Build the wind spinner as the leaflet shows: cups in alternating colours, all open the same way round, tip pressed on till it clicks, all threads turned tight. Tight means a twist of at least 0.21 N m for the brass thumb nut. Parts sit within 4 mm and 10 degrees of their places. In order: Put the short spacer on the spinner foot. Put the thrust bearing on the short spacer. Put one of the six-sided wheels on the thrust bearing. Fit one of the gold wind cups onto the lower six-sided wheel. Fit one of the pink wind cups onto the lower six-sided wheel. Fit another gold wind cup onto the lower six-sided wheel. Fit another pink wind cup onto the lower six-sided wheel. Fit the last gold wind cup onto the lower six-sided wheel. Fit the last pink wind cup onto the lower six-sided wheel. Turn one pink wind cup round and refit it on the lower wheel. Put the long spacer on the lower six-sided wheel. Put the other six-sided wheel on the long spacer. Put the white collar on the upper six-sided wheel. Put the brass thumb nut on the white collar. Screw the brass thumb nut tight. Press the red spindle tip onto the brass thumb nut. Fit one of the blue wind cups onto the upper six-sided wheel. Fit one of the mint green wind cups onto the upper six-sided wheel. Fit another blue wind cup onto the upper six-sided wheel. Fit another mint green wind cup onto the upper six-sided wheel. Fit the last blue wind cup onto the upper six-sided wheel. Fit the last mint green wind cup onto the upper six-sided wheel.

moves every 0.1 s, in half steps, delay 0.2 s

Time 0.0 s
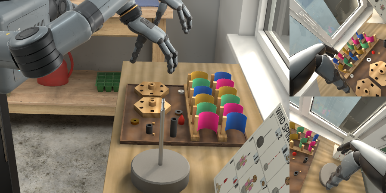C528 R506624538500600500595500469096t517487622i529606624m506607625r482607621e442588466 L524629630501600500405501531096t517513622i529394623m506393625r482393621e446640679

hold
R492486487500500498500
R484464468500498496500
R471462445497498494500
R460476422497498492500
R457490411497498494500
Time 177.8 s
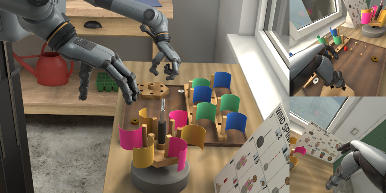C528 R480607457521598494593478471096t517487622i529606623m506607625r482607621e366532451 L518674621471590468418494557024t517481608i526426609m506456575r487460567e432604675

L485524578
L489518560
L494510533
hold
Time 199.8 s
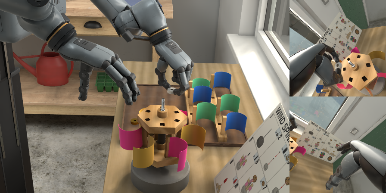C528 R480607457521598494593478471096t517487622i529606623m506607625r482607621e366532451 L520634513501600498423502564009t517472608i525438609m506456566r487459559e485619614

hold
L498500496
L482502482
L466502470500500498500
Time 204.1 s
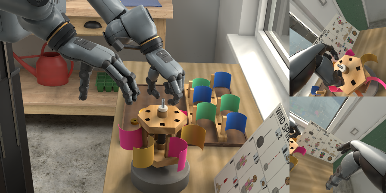C528 R480607457521598494593478471096t517487622i529606623m506607625r482607621e366532451 L514638508502600497423504563020t517479608i526428610m506456575r487460567e483621610

Lt500526506i502479504m500441535
Lm500456516
Li501495499m500475501
Lt500503499m500490499
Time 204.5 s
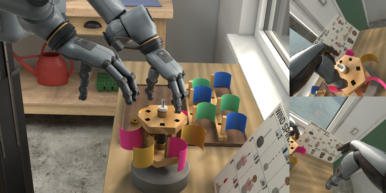C528 R480607457521598494593478471096t517487622i529606623m506607625r482607621e366532451 L514638508502600497423504563080t517506623i529399625m506420623r487460567e483622610

Li500498499
hold
Lm500499500
hold
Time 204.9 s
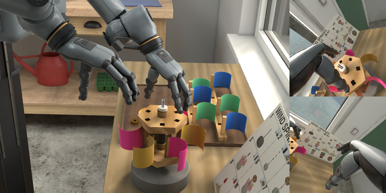C528 R480607457521598494593478471096t517487622i529606623m506607625r482607621e366532451 L514638508502600497423504563096t517513622i529395624m506394625r487460567e483622610

hold
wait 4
L509486523502512500500t500488502i500503500m500506500
L520478550502524500500t500483502i499509500m500511500
L531494573500530500500t500484501i499509499m500512500e508484584
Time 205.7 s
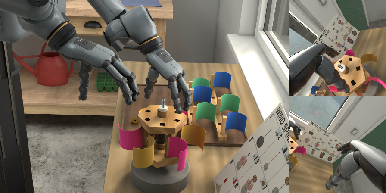C528 R480607457521598494593478471096t517487622i529606623m506607625r482607621e366532451 L514638509502600497423504564096t517513622i529398625m506393625r487460567e483622610

L537514586498530500500t500489500i499506498m500512500e498482599
L537528590498530500500t500489500i499507499m500512500
L533534591500530502500i499511500m500512500
L523538590500530502500t500494500i499512500m500512500
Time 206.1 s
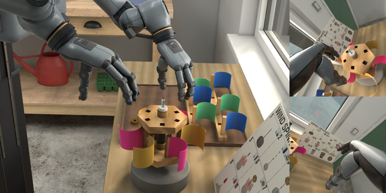C528 R480607457521598494593478471096t517487622i529606623m506607625r482607621e366532451 L521638525502600497440504580068t517493624i528410625m506409625r487460567e484618627

L513540589500530500500t500497500i500505500m500505500
L495542587500532500500t500497500i500504500m500504500
L478544587500532500500t500502500i500501500m500501500
L462542581500532500500t500498500i500503500m500503500r500500499
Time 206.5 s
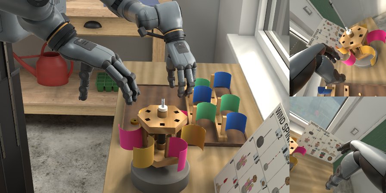C528 R480607457521598494593478471096t517487622i529606623m506607625r482607621e366532451 L526646545502600497460504592049t517486624i526421625m506421625r487460567e479612647

L446540573502530500500t500499500i500501500m500501500r500501500
L435540564502528502500t500497500i500501500m500502500r500500499
L431542559500528502500t500499500m500499500r500500501
L434548554500528500500m500499500
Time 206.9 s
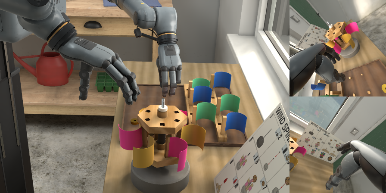C528 R480607457521598494593478471096t517487622i529606623m506607625r482607621e366532451 L518655561502600497481504598045t517485624i526423625m506423625r487460566e470603664

L438560550500526500500
L447572543500524502500
L460578533502520502500m500501500
L474574519502514502500
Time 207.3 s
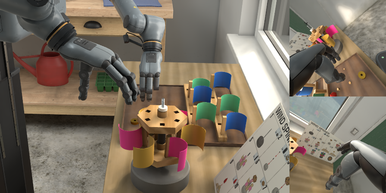C528 R480607457521598494593478471096t517487622i529606623m506607625r482607621e366532451 L503666573501600496502504600045t517484624i526423625m506422625r487460567e462595673

L489560507500508500500
L496532502500504500500
hold
hold
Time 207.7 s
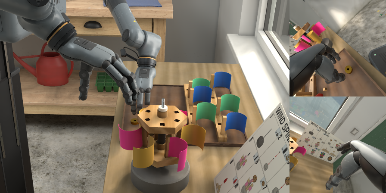C528 R480607457521598494593478471096t517487622i529606623m506607625r482607621e366532451 L497682578500600497514503599044t517484624i526423625m506423625r487460567e460599672

hold
L492522499
L486544500
L488542499
L492532501t500497500i500503500m500503500
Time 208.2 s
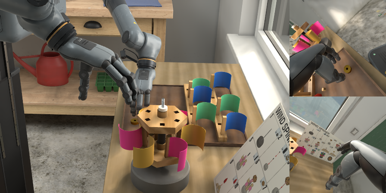C528 R480607457521598494593478471096t517487622i529606623m506607625r482607621e366532451 L496685578500600497514503599044t517484624i526423625m506423625r487460567e460600671

L496526500t500492500i499508500m500509500
L498522500t500488500i499512500m500512500
L502512500t500488500i499512500m500512500
L500504500t500490500i499505500m500505500
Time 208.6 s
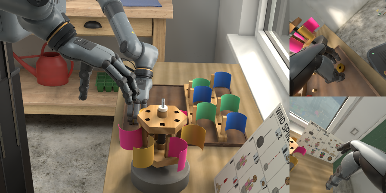C528 R480607457521598494593478471096t517487622i529606623m506607625r482607621e366532451 L494692578500600497514503599041t517482624i526425625m506425625r487460567e459604669

Lt500499499m500501499
Lt501494497i500504498m500503498r500500499
Lt502488496i499507498m500506497r500500497
Lt502483495i499508497m500507497
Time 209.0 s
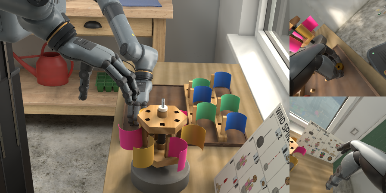C528 R480607457521598494593478471096t517487622i529606623m506607625r482607621e366532451 L494694578500600497514503599023t516474625i525434625m506435625r487460567e458605669

Lt502484496i499508498r500500497
Lm500506498r500500497
Lr500500497
Li499509498r500500497
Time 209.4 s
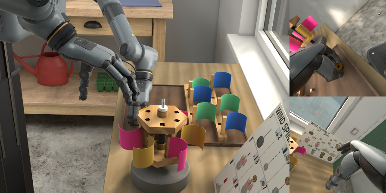C528 R480607457521598494593478471096t517487622i529606623m506607625r482607621e366532451 L494694578500600497514503599021t517473623i525435624m506436624r487460564e458605669

hold
L502492500r500500497
L502482500
L500470500
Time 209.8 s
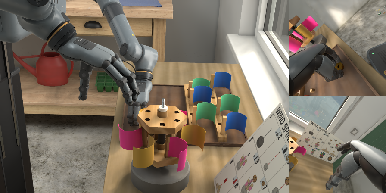C528 R480607457521598494593478471096t517487622i529606623m506607625r482607621e366532451 L494694578500600497514503599021t517473623i525435625m506436624r487460560e458605669

L500456500r500499499
L503436496
L508422487500502500500
L515416474r500499499e519478504
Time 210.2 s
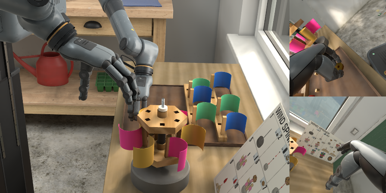C528 R480607457521598494593478471096t517487622i529606623m506607625r482607621e366532451 L494688578500600497514503599021t517473623i525434625m506436624r487460558e459602671

L526414463500504500500e527490493
L534420449
L539428441500504502500
L542436432500506502500
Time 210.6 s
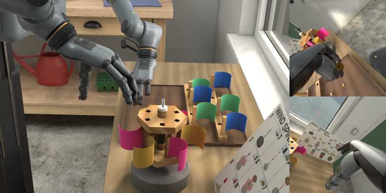C528 R480607457521598494593478471096t517487622i529606623m506607625r482607621e366532451 L498669572500600497516503599021t517473623i525435625m506436624r487458557e463597672

L546442428
L549450425498504500500
L549454423498506500500
L549456421500506500500
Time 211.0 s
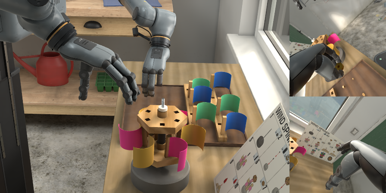C528 R480607457521598494593478471096t517487622i529606623m506607625r482607621e366532451 L507655558499600498519503598021t517473623i525435625m506436624r487458557e475600662

L551456421500504498500
L549456420500504498500
L542456418500506500500
L536454417498506500500
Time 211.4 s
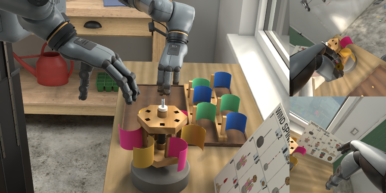C528 R480607457521598494593478471096t517487622i529606623m506607625r482607621e366532451 L517646543499600497523503597021t517473623i525435625m506436624r487458557e489603645

L526456414498506498500
L507458410500506498500
L488462415500504498500
L471472431498504498500
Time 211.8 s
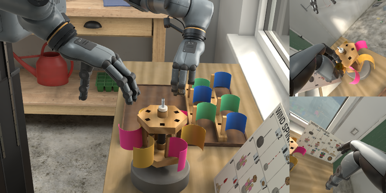C528 R480607457521598494593478471096t517487622i529606623m506607625r482607621e366532451 L526635522499600497528503596021t517473623i525435625m506436624r487458557e499600626

L464482454
L475492479
hold
hold
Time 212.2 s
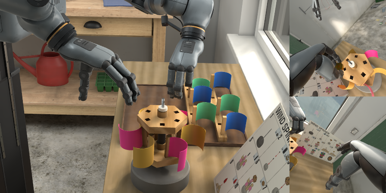C528 R480607456521598494593478471096t517487622i529606623m506607625r482607621e366532451 L521629506499600497531503595021t517473623i525435625m506436624r487458557e502598613

hold
L476502505500500502500
L455504510
L465508508500500502500
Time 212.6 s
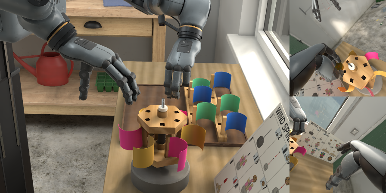C528 R480607457521598494593478471096t517487622i529606623m506607625r482607621e366532451 L520629506499600497530503595021t517473623i525435625m506436624r487458557e502598612

L483510506
L494514503
L500514500
L502508500
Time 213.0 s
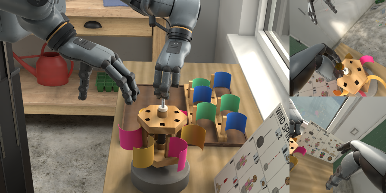C528 R480607457521598494593478471096t517487622i529606623m506607625r482607621e366532451 L513630507498600497530504595021t517473623i525435625m506436624r487458557e500601615

Lt501486496i499510497r500499500
hold
hold
L500510500500502498500
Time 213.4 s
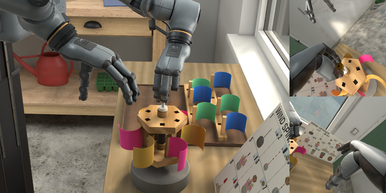C528 R480607457521598494593478471096t517487622i529606623m506607625r482607621e366532451 L513633507498600497530504595021t517473623i525435625m506436624r487458557e500602615

L500522500502502498500
L500520500
L500512500500502500500
L500506500500518500500
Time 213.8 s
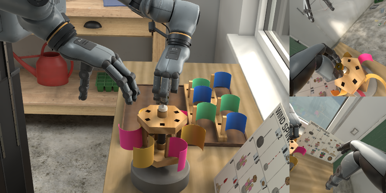C528 R480607457521598494593478471096t517487622i529606623m506607625r482607621e366532451 L513634507499600497531503595021t516473623i525435625m506436624r486457557e500602615

L500500500500536500500
L500500500500552500500
L500500500498562500500
L500500500500566500500
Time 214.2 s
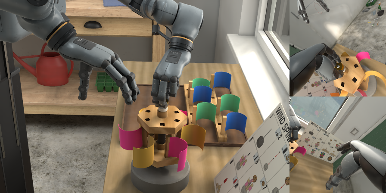C528 R480607457521598494593478471096t517487622i529606623m506607625r482607621e366532451 L513636507499600498540503591021t516473623i525435625m506436624r486457557e500601613

L500500500500566500500
L500500502500566500500
L500500502500564498500
L500500500500556498500
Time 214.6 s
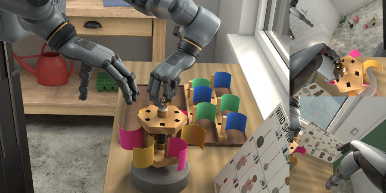C528 R480607457521598494593478471096t517487622i529606623m506607625r482607621e366532451 L513637507497600498582503558021t516473623i525435625m506437624r486457557e503596601

L500500502500544500500t502489498i499507498m500504499
L500498502500528500500t500496499i500502499m500501499
L500500502500516500500t500501500i500499500m500499500
L500500502t500501500i500499500m500499500
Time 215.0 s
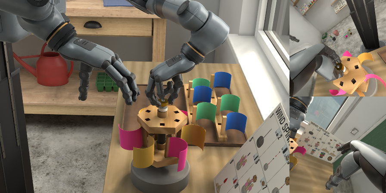C528 R480607457521598494593478471096t517487622i529606623m506607625r482607621e366532451 L513637507497600499598503519021t516473623i525435625m506436624r486457557e502590588

Lt500502500i500498500m500498500
Lt500502500i500498500m500498500
Lt500505500i501494500m500493500r500501501
Lm500493500r500501505
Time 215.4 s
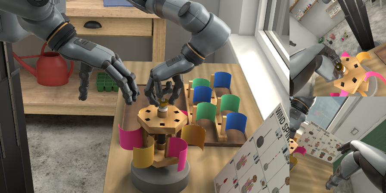C528 R480607457521598494593478471096t517487622i529606623m506607625r482607621e366532451 L513637507497600499599503512025t516475623i525433625m506435624r486457557e502589586

Lr500501505
Lr500501505
Lt501500500i500499500r500501505
L500500500500496500500r500501504
